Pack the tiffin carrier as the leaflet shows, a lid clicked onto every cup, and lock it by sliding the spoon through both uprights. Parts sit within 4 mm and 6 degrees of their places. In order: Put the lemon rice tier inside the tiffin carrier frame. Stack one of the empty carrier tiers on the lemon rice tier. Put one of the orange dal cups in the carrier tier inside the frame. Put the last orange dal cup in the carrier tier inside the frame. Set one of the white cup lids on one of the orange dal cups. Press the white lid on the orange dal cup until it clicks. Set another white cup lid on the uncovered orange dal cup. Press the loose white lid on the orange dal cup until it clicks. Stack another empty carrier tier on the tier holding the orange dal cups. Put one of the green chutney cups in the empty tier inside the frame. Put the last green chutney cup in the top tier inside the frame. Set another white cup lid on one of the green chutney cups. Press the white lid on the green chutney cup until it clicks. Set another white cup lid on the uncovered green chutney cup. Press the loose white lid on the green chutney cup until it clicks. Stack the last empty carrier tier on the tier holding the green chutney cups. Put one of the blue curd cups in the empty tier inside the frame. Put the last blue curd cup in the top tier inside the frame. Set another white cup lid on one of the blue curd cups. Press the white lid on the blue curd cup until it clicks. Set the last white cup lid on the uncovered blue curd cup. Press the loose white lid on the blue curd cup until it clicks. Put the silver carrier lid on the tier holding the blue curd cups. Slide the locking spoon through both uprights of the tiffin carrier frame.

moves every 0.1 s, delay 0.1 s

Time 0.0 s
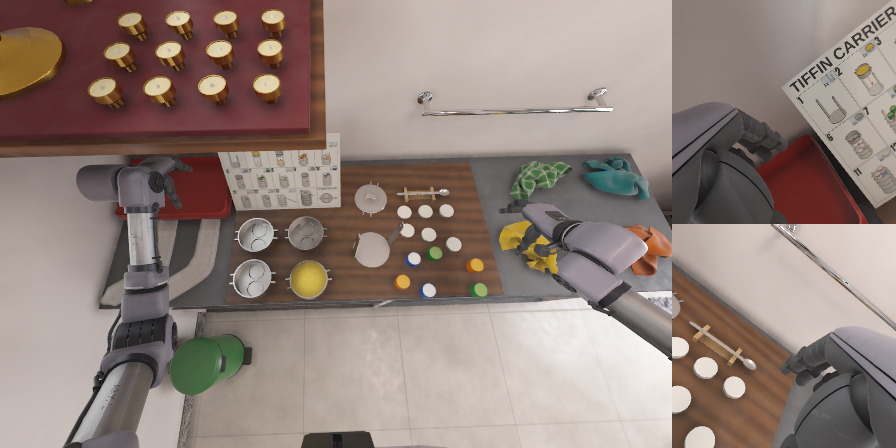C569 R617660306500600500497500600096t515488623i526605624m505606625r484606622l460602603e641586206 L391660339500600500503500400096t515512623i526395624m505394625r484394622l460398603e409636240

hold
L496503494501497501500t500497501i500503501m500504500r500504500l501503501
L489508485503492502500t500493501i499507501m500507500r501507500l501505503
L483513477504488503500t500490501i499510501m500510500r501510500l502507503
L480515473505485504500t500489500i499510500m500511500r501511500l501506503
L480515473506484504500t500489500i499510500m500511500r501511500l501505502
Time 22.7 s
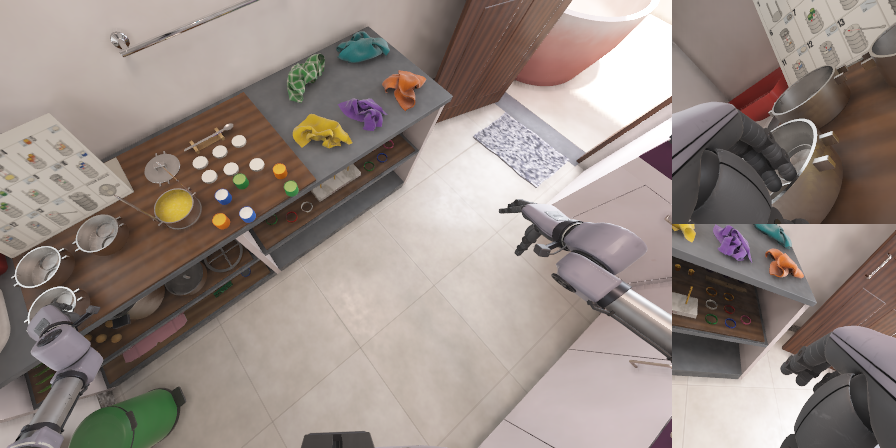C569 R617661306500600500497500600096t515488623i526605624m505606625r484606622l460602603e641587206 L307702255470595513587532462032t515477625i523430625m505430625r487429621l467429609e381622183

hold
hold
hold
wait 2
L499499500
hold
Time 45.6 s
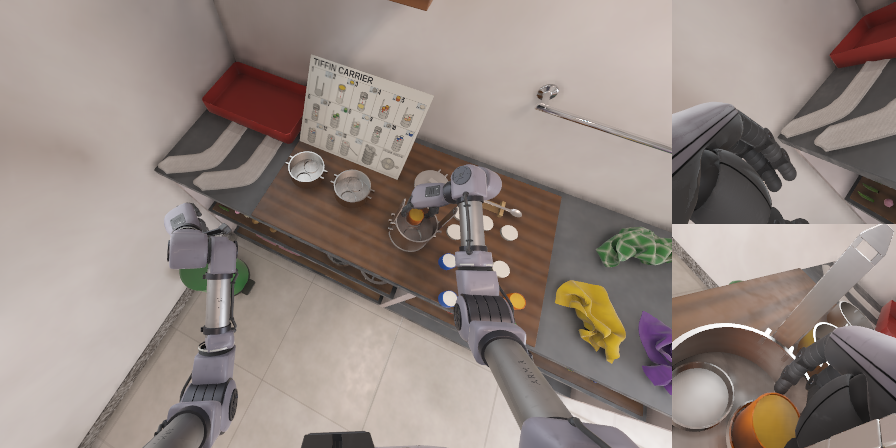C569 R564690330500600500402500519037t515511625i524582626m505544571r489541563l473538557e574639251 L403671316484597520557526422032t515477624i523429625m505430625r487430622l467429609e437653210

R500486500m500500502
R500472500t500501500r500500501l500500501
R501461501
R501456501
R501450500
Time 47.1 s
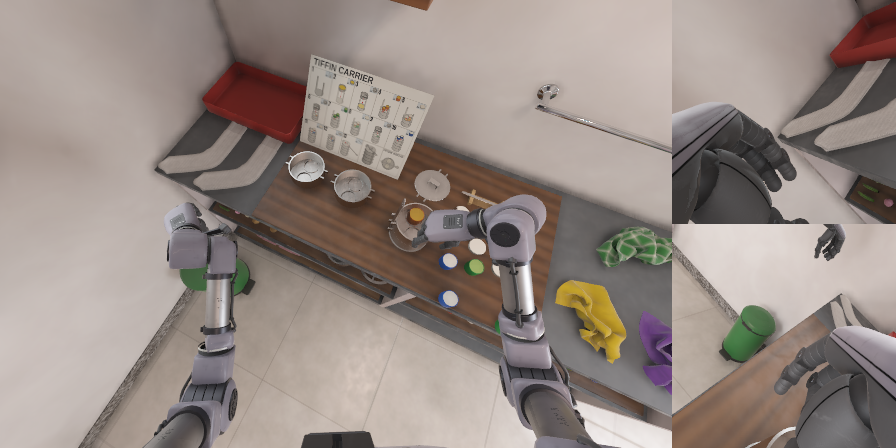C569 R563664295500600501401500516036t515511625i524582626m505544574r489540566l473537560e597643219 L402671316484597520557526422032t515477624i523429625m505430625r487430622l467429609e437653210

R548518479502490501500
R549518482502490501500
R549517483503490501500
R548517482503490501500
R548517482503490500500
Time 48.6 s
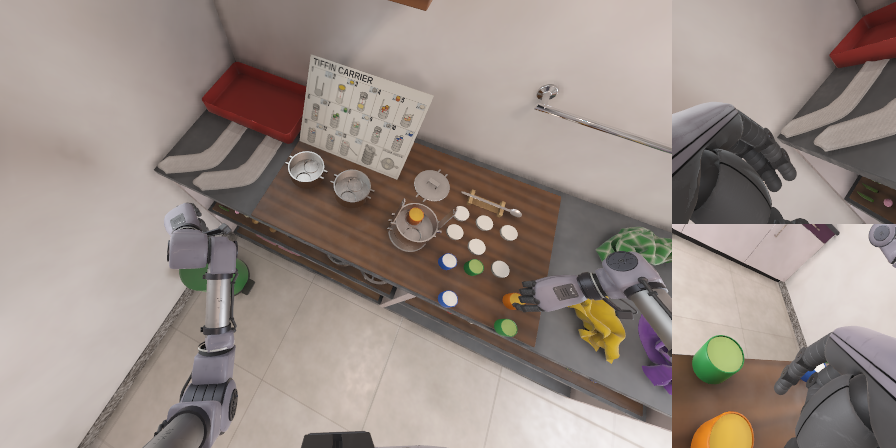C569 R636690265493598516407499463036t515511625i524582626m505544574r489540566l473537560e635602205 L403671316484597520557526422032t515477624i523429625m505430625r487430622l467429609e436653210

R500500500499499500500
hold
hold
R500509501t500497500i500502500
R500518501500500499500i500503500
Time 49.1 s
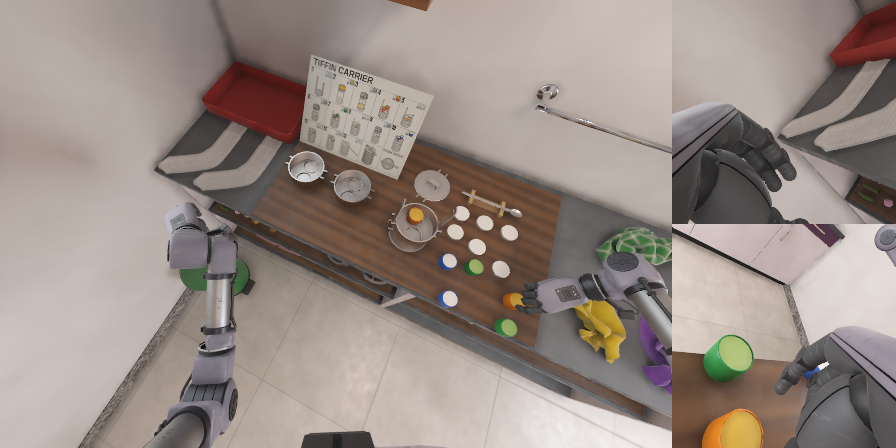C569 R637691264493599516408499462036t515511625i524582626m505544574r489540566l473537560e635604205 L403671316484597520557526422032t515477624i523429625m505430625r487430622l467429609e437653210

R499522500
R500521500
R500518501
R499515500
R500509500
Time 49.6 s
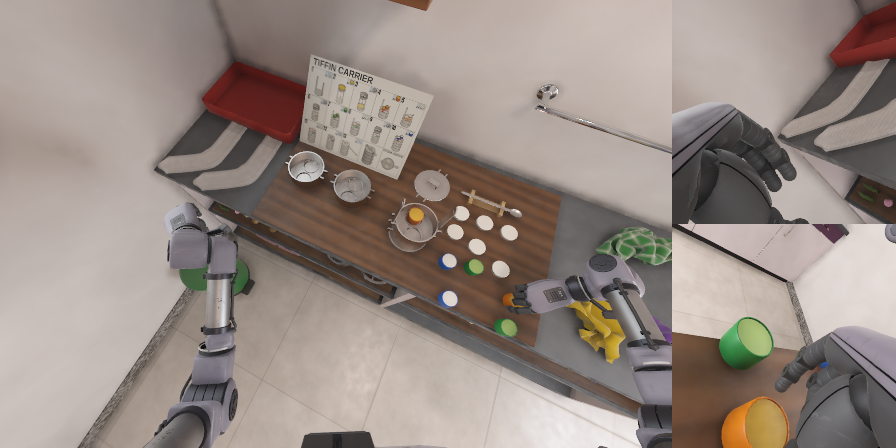C569 R637701265493599516408500462040t515509625i524585626m505544574r489540566l473537560e628616208 L403671316484597520557526422032t515477624i523429625m505430625r487430622l467429609e437653210

hold
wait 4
Rt500503500i500498500
Rt500504500i500496500
Rt500504500
Rt500503500i500496500
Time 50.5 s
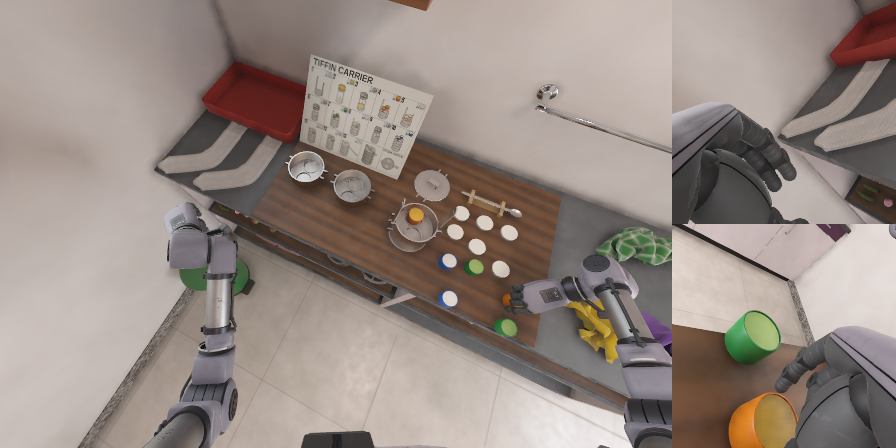C569 R637703265494599516408500462037t515511625i524583626m505544574r489540566l473537560e627618209 L403671316484597520557526422032t515477624i523429625m505430625r487430622l467429609e437653210

Ri500495500
Rt500502500i500495500
Rt500503500i500494500
Rt500503500i499494500
Rt500499500i500498500
Rt500504500i499495499m500500499l500500499
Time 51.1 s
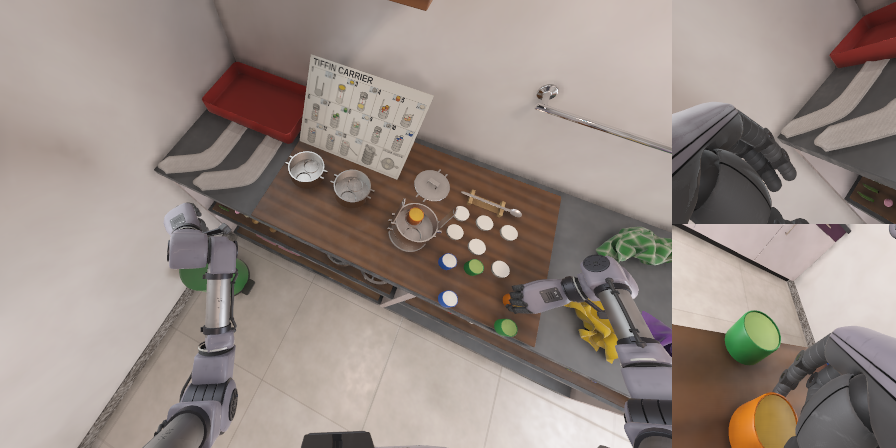C569 R637703264494599516408500462030t515514625i523575626m505544574r489540566l473537560e627618209 L403671316484597520557526422032t515477624i523429625m505430625r487430622l467429609e437653210

Rt501508499i500493498m500500497r500500497l500500497
hold
R500492500t501509499i500493499m500500497r500500497
R500478500m500500497r500500497l500500498
R495467502501502500500i499492499m500500497l500500498
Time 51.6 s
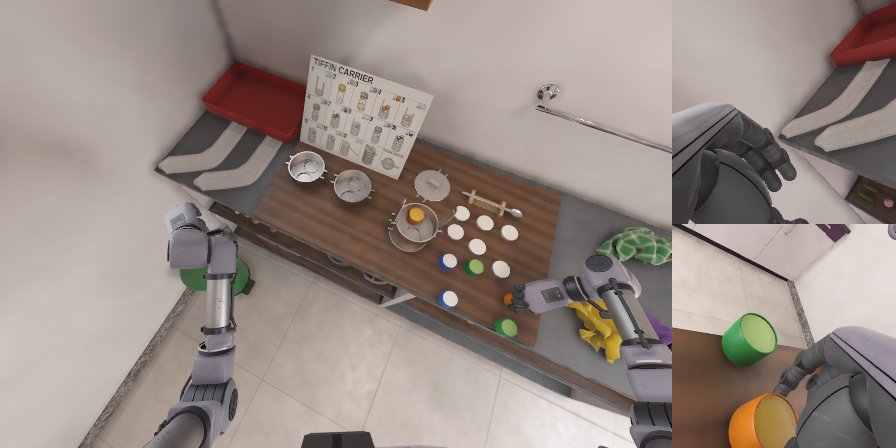C569 R637701265494599516408500462029t515515624i523574626m505544571r489540563l473537557e628617208 L403671316484597520557526422032t515477624i523429625m505430625r487430622l467429609e437653210

R483462507501505500500m500500497r500500497l500500498
R468467511500509500500m500500497r500500497l500500498
R455479515500512501500
R449488517500514502500m500500497r500501498l500501498
R448491518500515501500
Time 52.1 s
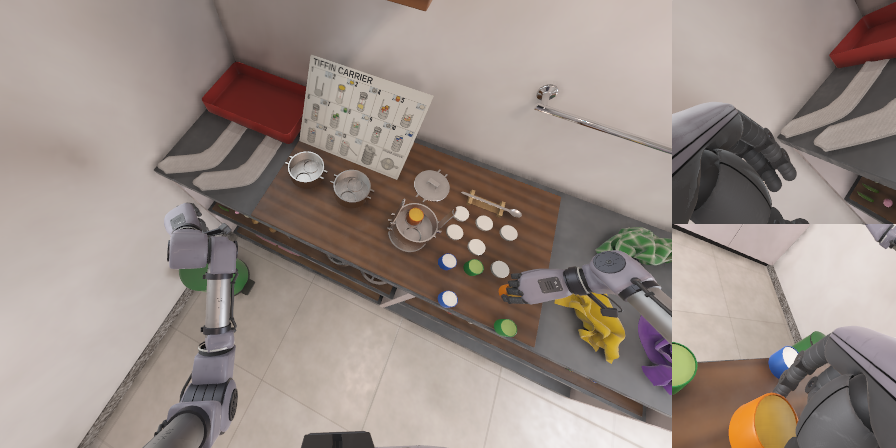C569 R622685270497599517403501476029t515515624i523574626m505544566r489540558l473537554e639594204 L403671316484597520557526422032t515477624i523429625m505430625r487430622l467429609e436653210

R448490519500515501500
R449491519501514501500
R448491520501514501500m500501500r500501499l500501499
R449491519501514501500
R448490519501514500500
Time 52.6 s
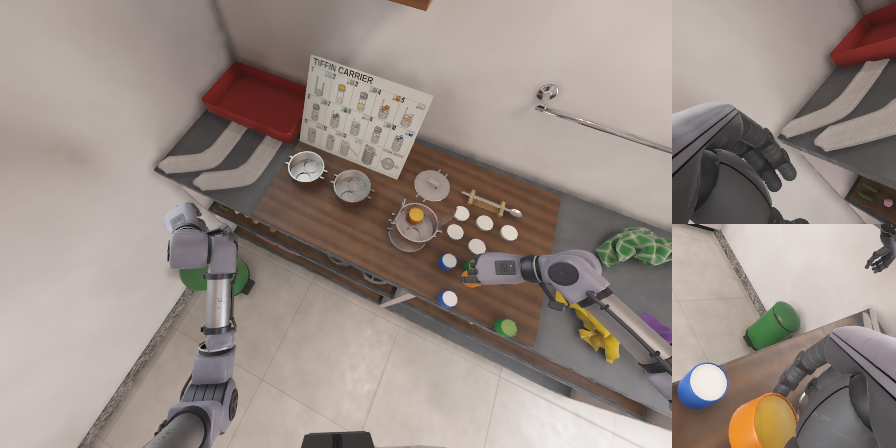C569 R594680280501599517400501503029t515515624i523574626m505544564r488542557l473539552e636602201 L403671316484597520557526422032t515477624i523429625m505430625r487430622l467429609e437653210

R449490518500514500500
R449491519500515500500
R450491520501515500500
R456491524501513500500
R465493531500511500500
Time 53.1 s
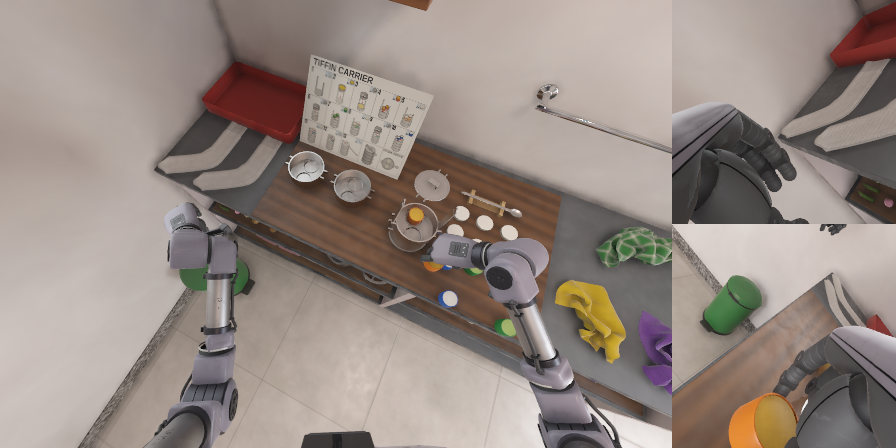C569 R567675291505598516405500530029t515515624i523574626m505545564r488542557l472539552e605639200 L403671316484597520557526422032t515477624i523429625m505430625r487430622l467429609e437653210

R478497538500508500500
R493500543
R504502540
R507501533
R504501521
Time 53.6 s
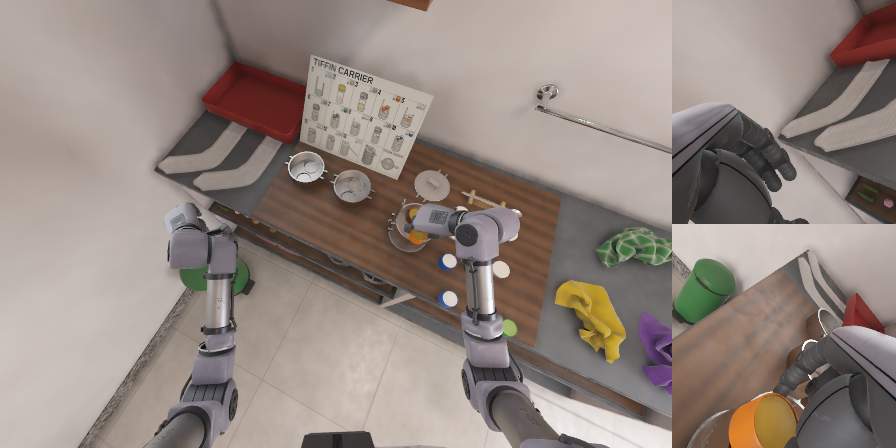C569 R560674312507599515408500538029t515515624i523574626m505545564r488542557l472539552e578650219 L403671316484597520557526422032t515477624i523429625m505430625r487430622l467429609e437653210

R501501508
hold
R500500500
hold
R501504500
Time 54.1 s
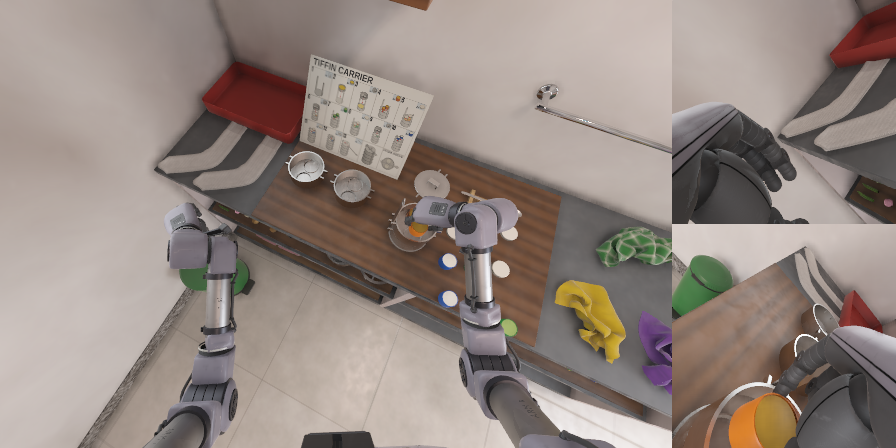C569 R561675315507598516408500538029t515515624i523574626m505545564r488542557l472539552e577649225 L403671316484597520557526422032t515477624i523429625m505430625r487430622l467429609e437653210

R503513498
R503521497
R501525499
R500523500
R500517500
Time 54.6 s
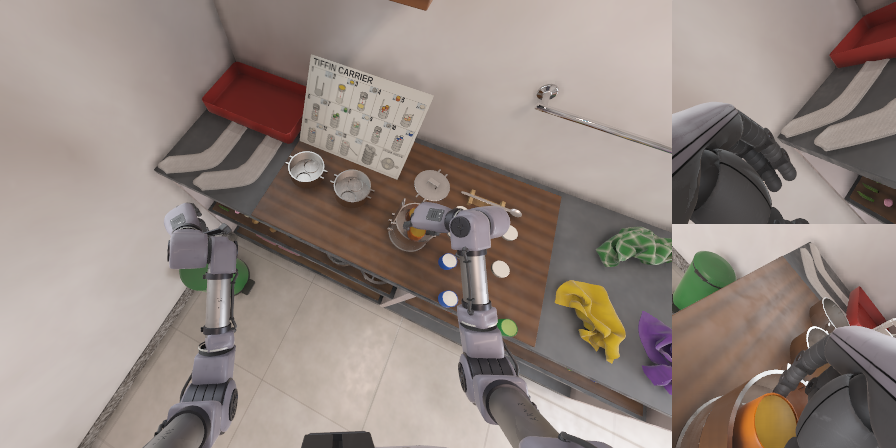C569 R561684315507599516408500538029t515515624i523574626m505545564r488542557l472539552e576650222 L403671316484597520557526422032t515477624i523429625m505430625r487430622l467429609e437653210

R500511500
R500509500
R500506500
hold
R500501499500501500500
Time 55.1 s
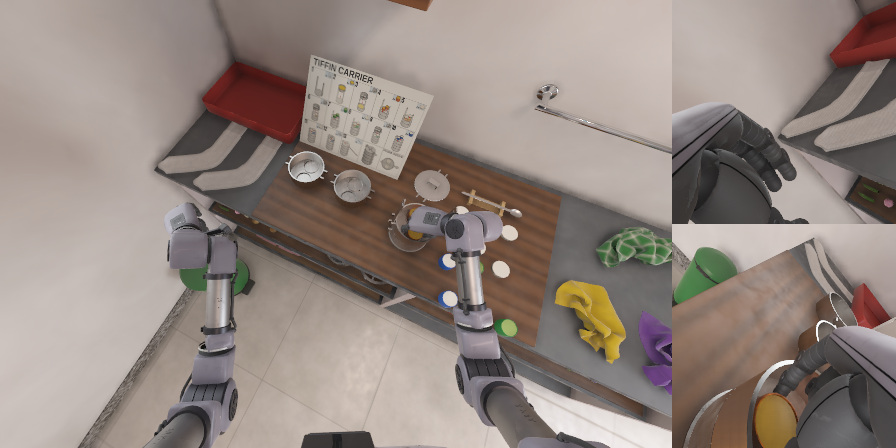C569 R562689315507598516408500538029t514515624i523574626m505545564r488542557l472539552e575651222 L403671316484597520557526422032t515477624i523429625m505430625r487430622l467429609e437653210

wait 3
Rt501504500i500496500
Rt499500500i500499500
Rt500499500i500501500
hold
Rt501499500i500501500
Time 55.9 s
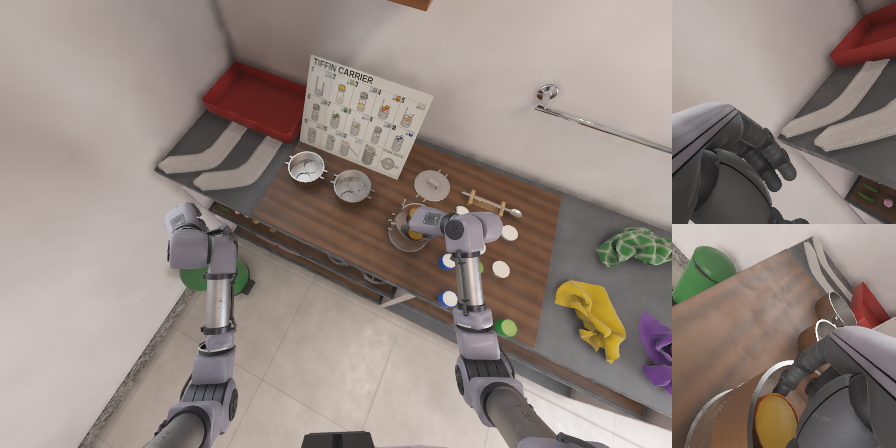C569 R562689315507598516408500539031t514514624i523575626m505545564r488542557l472539552e575651221 L403671316484597520557526422032t515477624i523429625m505430625r487430622l467429609e437653210

R500501500t501498500i500501500
Rt501494500i501506500
Rm500499505r500499504l500499504
Rt501494500m500500506r500499505
Rm500500506r500499505l500499505
Rt502495500m500500505r500499505l500499504
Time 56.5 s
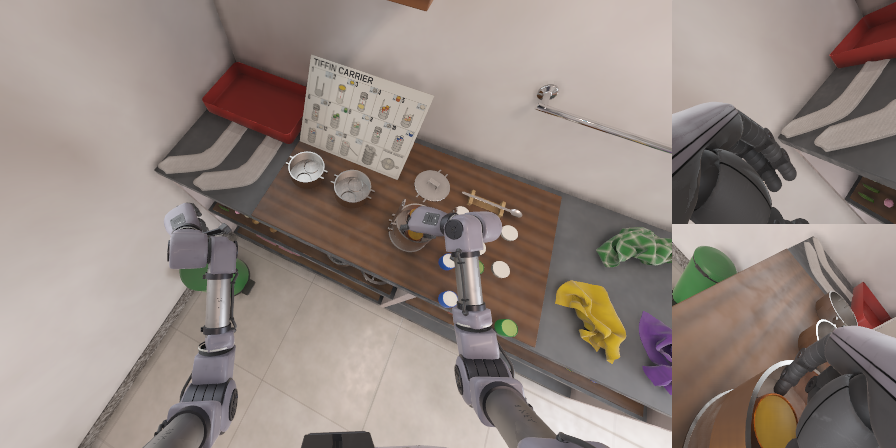C569 R561689315507598516408500539035t514512624i523580626m505544568r488541560l473538555e575651221 L403671316484597520557526422032t515477624i523429625m505430625r487430622l467429609e437653210

Rt502494500m500499504r500499504
R501493498r500499503l500500502
R501480498i500502499r500500502
R501467499i500501500l500500501
R500459501t500500499
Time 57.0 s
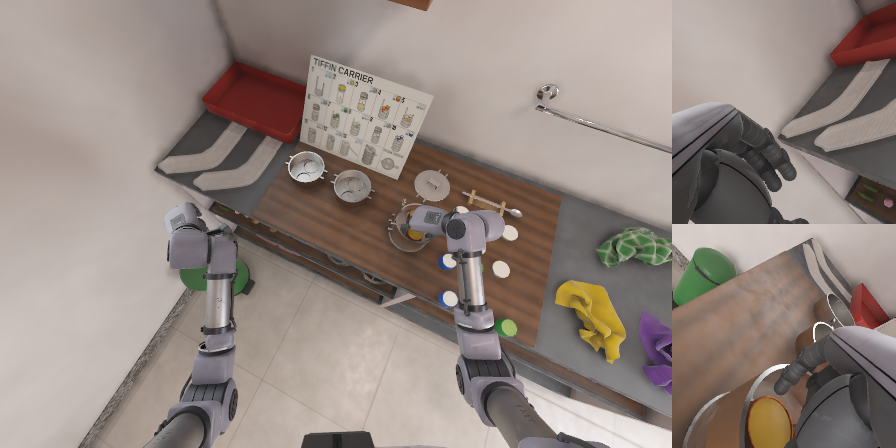C569 R562685315507598516408500539040t516507625i524581626m505543574r489540565l473538559e576650222 L403671316484597520557526422032t515477624i523429625m505430625r487430622l467429609e437653210

R501454501t499503500
R502449500t499505500i500499500
R504455510
R507473528t500503500
R508490544
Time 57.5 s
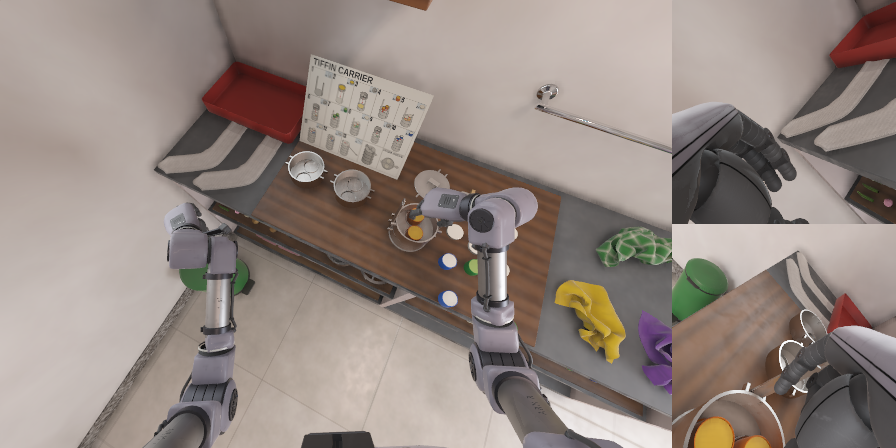C569 R562661316507598516408500539037t515510624i524582626m505543574r489540566l473537559e582647229 L403672316484597520557526422032t515477624i523429625m505430625r487430622l467429609e436653210

R509503550
R511510551
R514514548
R520520534500501501500
R529527508498503502500
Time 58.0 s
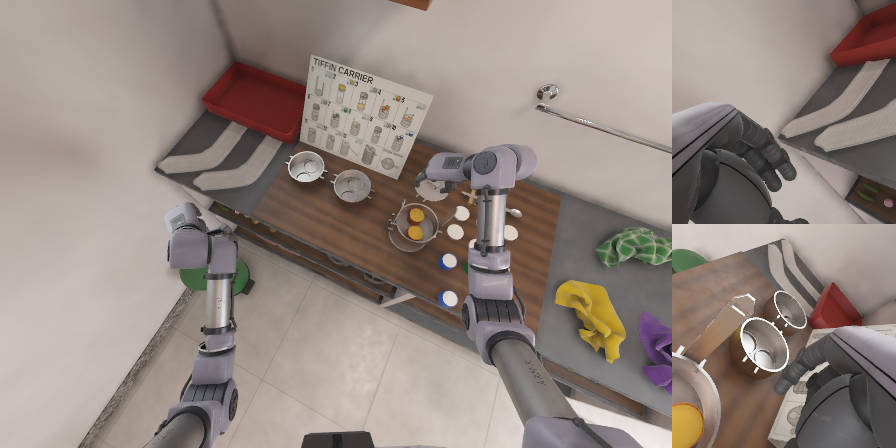C569 R568662342506599515408500539036t515511624i524581626m505543574r489540566l473537559e578637253 L403671316484597520557526422032t515477624i523429625m505430625r487430622l467429609e437653210

R536533487496505502500
R537536477496506502500
R535533475497505502500
R535533474496505503500
R535533474496505503500
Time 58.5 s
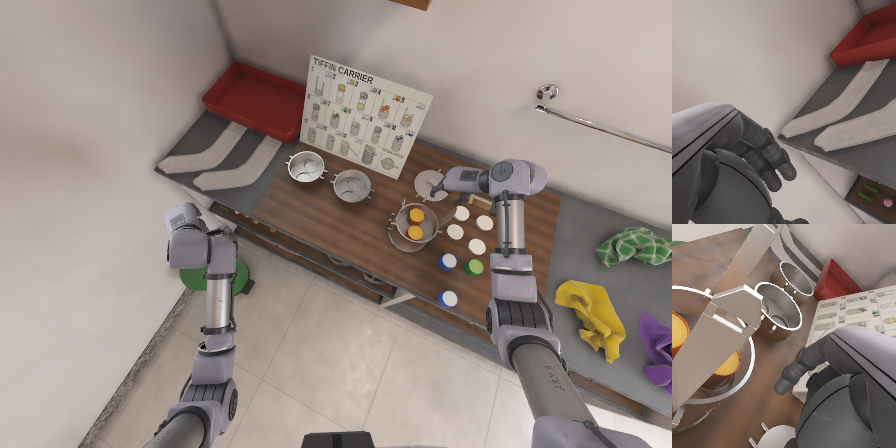C569 R586679337503600509411499546036t515511624i524581626m505543574r489540566l473537559e590636247 L403671316484597520557526422032t515477624i523429625m505430625r487430622l467429609e436653210

R535533474496505502500
R531529477497504502500
R523521483498503502500
R514513490498502501500
R505505496
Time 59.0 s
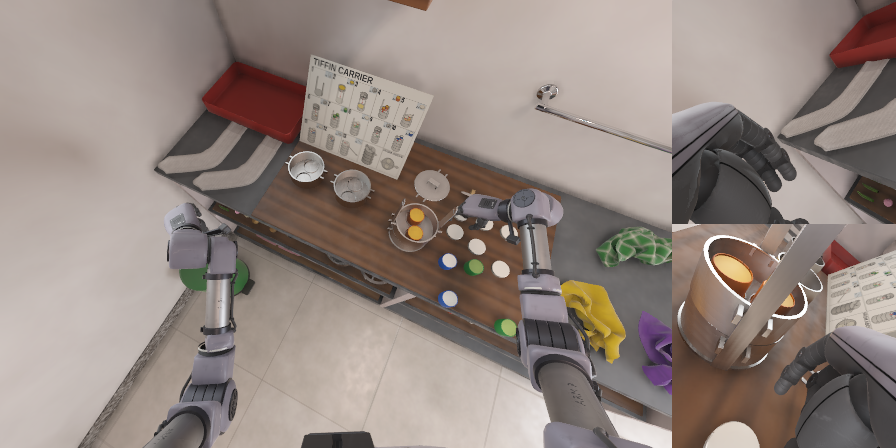C569 R603695324499600502415498553036t515511624i524581626m505543574r489540566l473537559e601635238 L403671316484597520557526422032t515477624i523429625m505430625r487430622l467429609e436653210

R501501499
hold
hold
R499509500t500496500i501504500
R498519500t500494500i501506500
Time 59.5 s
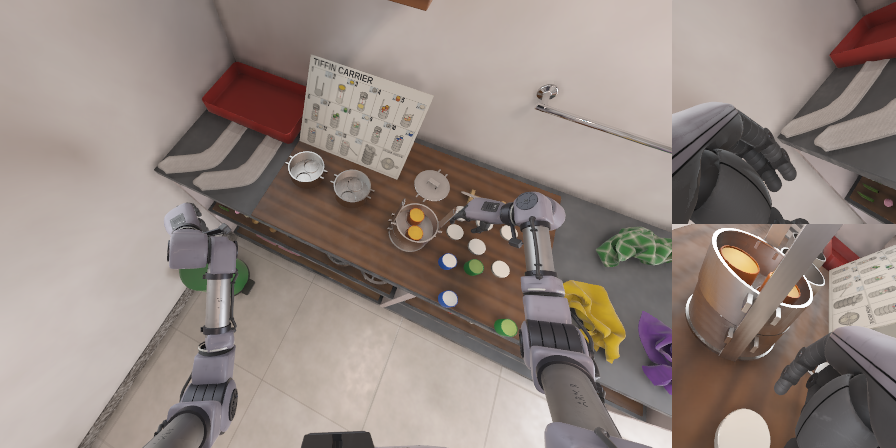C569 R604696323499600501416498554036t515511624i524581626m505543574r489540566l473537559e601634237 L403671316484597520557526422032t515477624i523429625m505430625r487430622l467429609e436653210

R498522499
R499520500
R500517500
R500514500
R500508500
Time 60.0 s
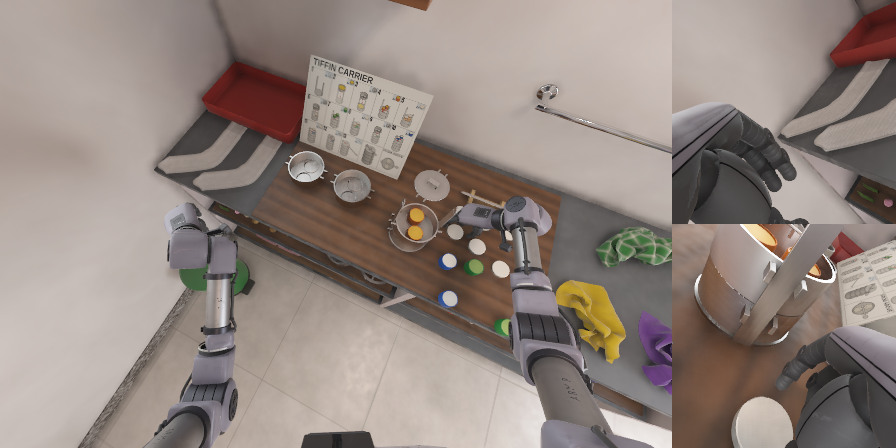C569 R604706323498600501416498554044t515506624i524587626m505543574r489540566l473537559e597635241 L403671316484597520557526422032t515477624i523429625m505430625r487430622l467429609e437653210

hold
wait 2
Rt500502500i500498500
Rt500506500i500495500
Rt500505500
Rt500504500i500495500
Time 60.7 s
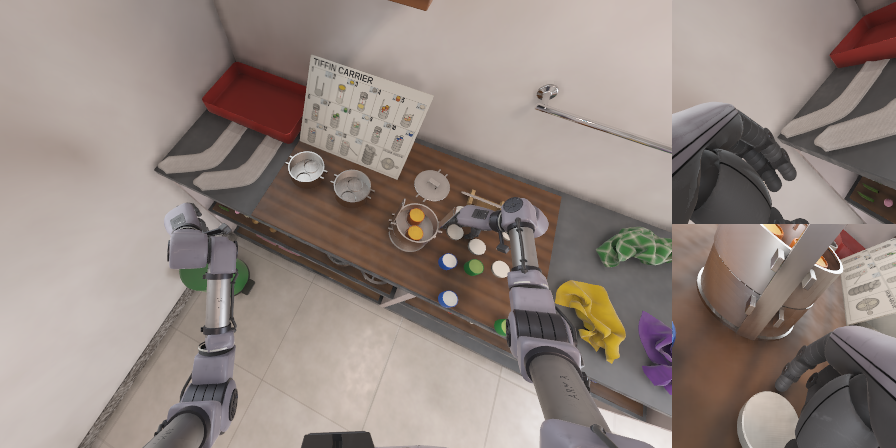C569 R604708323499600501416498554040t515509624i524584626m505543574r489540566l473537559e597635242 L403671316484597520557526422032t515477624i523429625m505430625r487430622l467429609e437653210

Rt500503500i500495500
Ri500495500
Rt500503500i500495500
Rt500499500i500499500
Rt500504500i500495500m500500499r500500498l500500499
Rt500506500i499494499m500500497r500500497l500500497
Rt500508499i499493499
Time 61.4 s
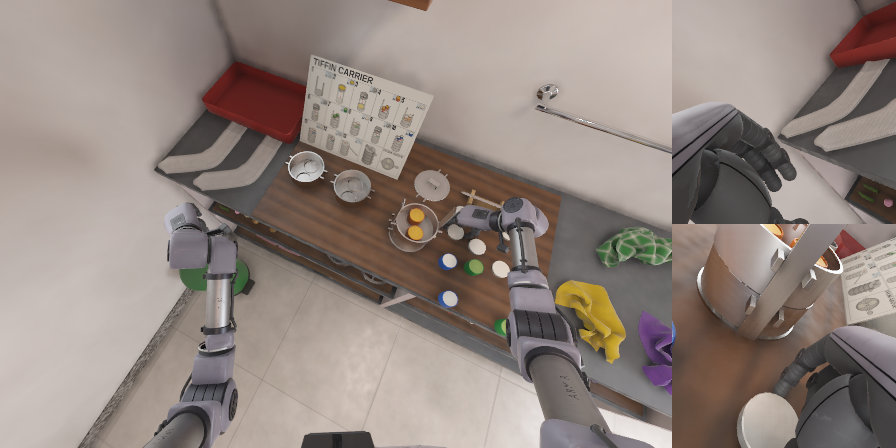C569 R604708323499600501416498554035t515511624i523579626m505543574r489540566l473537559e597635242 L403671316484597520557526422032t515477624i523429625m505430625r487430622l467429609e437653210

Rt501509499i500493499m500500497r500500497
R500498500m500500497r500500497l500500498
R500487500m500500497l500500498
R499473501t501507500i499492499m500500497r500500497l500500498
R493463506500498500500m500500497l500501498
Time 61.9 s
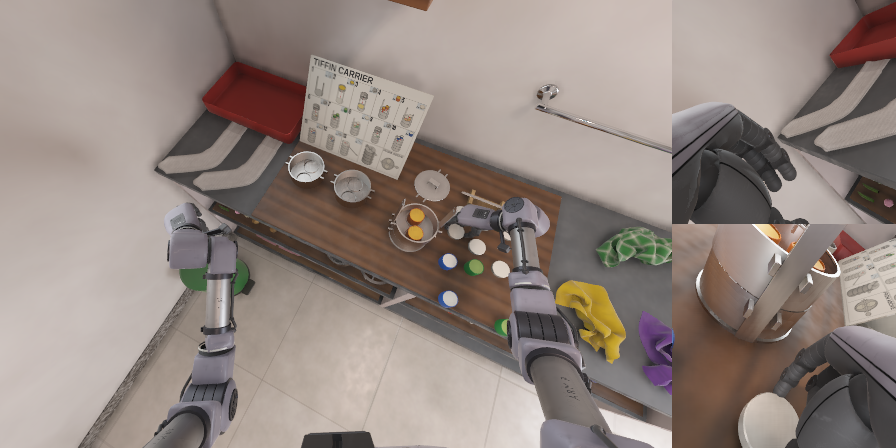C569 R604706323499600501416498554033t515513624i523578626m505543569r489540561l473538555e598635241 L403671316484597520557526422032t515477624i523429625m505430625r487430622l467429609e437653210

R484459513500495501500
R472464521500492501500i499493499m500501498r500501498l500501498
R465473527500489500500
R462478529500488500500
R461479530499488500500
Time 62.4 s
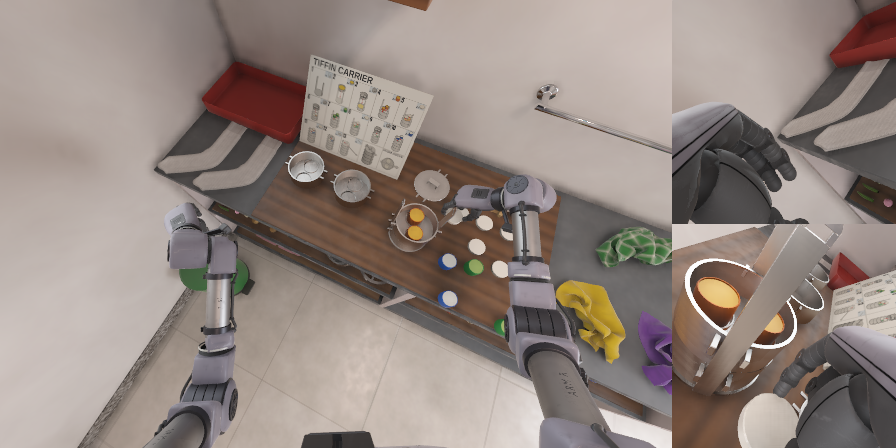C569 R593687331498600501410498544033t514512624i523578626m505544565r488541558l473539553e594634246 L403671316484597520557526422032t515477624i523429625m505430625r487430622l467429609e437653210

R461479530499488500500
R461478527500489500500
R464481513500490500500
R466485496500491500500
R475495475500494500500
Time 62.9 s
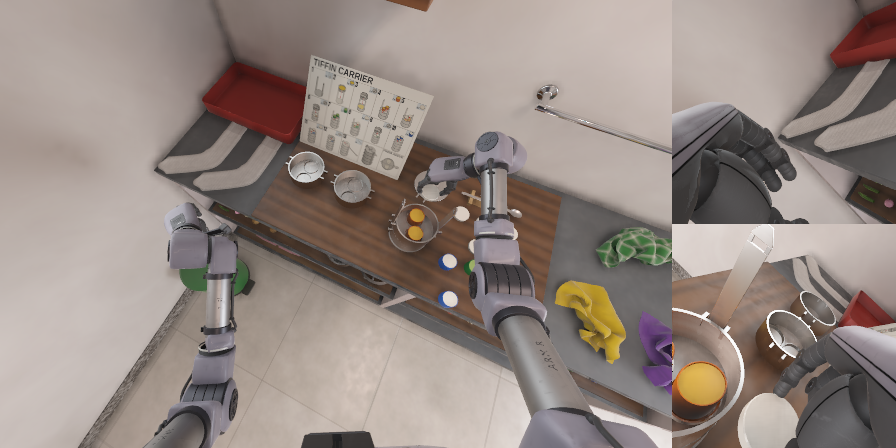C569 R572676345498600500403498523033t514512624i523577626m505544565r488541557l473539552e578628264 L403671316484597520557526422032t515477624i523429625m505430625r487430622l467429609e437653210

R486505461
R494515466
R497518480t502508499m500500499r500501500l500501500
R498511492
hold
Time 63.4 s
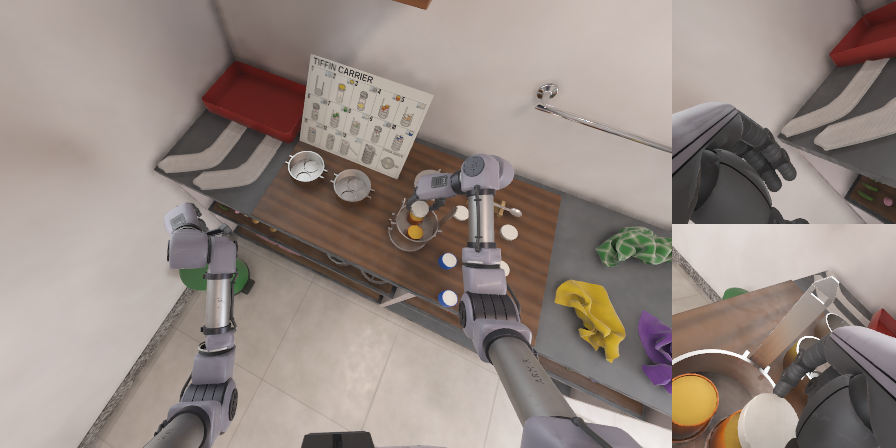C569 R564679331499600501402499518033t515512624i523578626m505544565r488541557l473539552e576639251 L403671316484597520557526422032t515477624i523429625m505430625r487430622l467429609e436653210

R501501500
hold
hold
R501505500
R502511499
